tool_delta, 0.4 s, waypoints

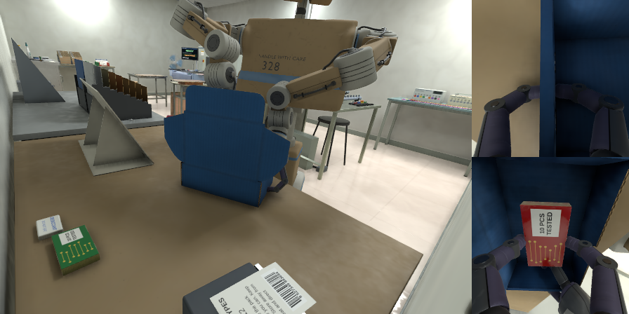R -8 271 653, 13 99 -5, 35 0 94, 50, tips 0 -40 146, 0 26 146. L 112 343 589, -17 82 -55, -94 4 34, 4, tips 0 12 129, 0 -9 130. Base. Camera 352, 3 38 93, 100 -8 0

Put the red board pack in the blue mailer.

R508499556500500500485t500516497i500477493 L498499503500500500496t500488492i500520486 B500500500
